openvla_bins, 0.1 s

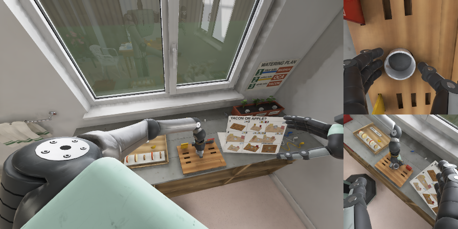R 397 80 393, -51 6 86, 59 -70 40, 126, tips 0 -75 145, 23 74 147, 0 74 147, -23 74 147. L 211 278 868, 18 67 72, 1 73 -69, 64, tips 0 41 145, 23 -39 146, 0 -41 147, -23 -44 146. Base. Head 31 46. Camera 1635, 0 -69 -72

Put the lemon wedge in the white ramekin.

128 128 128 128 128 128 255 128 128 128 128 128 128 128 128 128 128 128 128 128 121 121 128 128 128 117 128 125 128 128 131 128 128 130 128 128 131 128 128 128 128 128 128
